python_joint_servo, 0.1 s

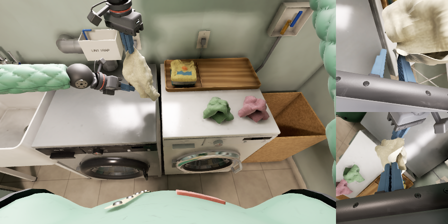R joints 100 17 -93 109 -81 87 -58, 626 139 382, 0 0 -100, 50 87 0, 2. L joints 85 67 -111 129 71 -23 47, 618 176 184, 32 -68 -66, -43 -72 54, 24. Torso joints 827. Base. Head 0 56. Camera 135 5 724, 55 0 -83, 0 -100 0
right.servo_j([1.752, 0.296, -1.628, 1.905, -1.420, 1.511, -1.017])
right.gripper.move(0.002)
left.servo_j([1.489, 1.169, -1.935, 2.250, 1.240, -0.407, 0.819])
left.gripper.move(0.024)
torso.move(0.827)
base.move(0.000, 0.000, 0.000)
head.move(0.001, 0.977)

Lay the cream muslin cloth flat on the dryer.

right.servo_j([1.753, 0.296, -1.628, 1.905, -1.420, 1.511, -1.016])
right.gripper.move(0.000)
left.servo_j([1.488, 1.169, -1.935, 2.251, 1.238, -0.407, 0.821])
